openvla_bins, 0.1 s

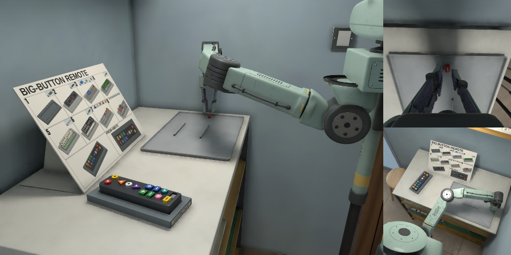R 77 -86 1322, 0 94 34, 97 8 -23, 20. Camera 419, 0 -94 -34

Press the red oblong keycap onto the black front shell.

129 132 130 128 130 129 43
